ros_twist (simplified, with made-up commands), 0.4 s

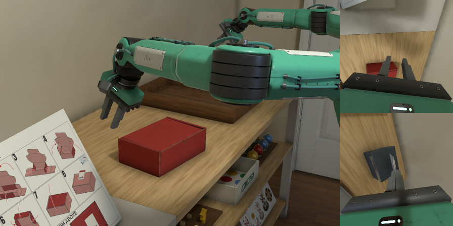R 789 -748 172, 72 -12 -68, 67 -11 73, 0. L 664 391 201, 41 -8 -91, 89 -19 42, 30. Base. Camera 19 1403 664, 40 -85 -35, -90 -43 2

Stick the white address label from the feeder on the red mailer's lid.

right_twist: {linear: {x: -0.052, y: 0.190, z: 0.065}, angular: {x: 0.00, y: 0.00, z: 0.00}}
right_gripper: {position: 0.000}
left_twist: {linear: {x: 0.000, y: 0.000, z: 0.000}, angular: {x: 0.00, y: 0.00, z: 0.00}}
left_gripper: {position: 0.030}
cmd_vel: {linear: {x: 0.000, y: 0.000}, angular: {z: 0.000}}
